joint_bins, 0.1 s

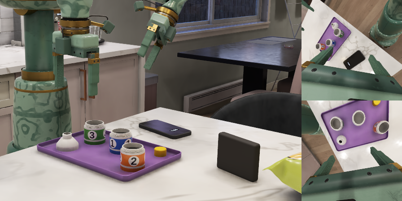R joints 49 26 -75 51 85 -77 -40, 484 -262 174, -1 -1 -100, 100 -3 -1, 110. L joints 21 -2 -13 64 67 -99 66, 421 51 193, -7 -55 -84, -47 76 -45, 110. Torso joints 738. Camera 1354 -1004 421, -63 73 -24, 75 66 2

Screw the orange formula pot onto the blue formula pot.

128 128 128 127 128 128 128 255 128 128 128 128 128 128 128 255 128
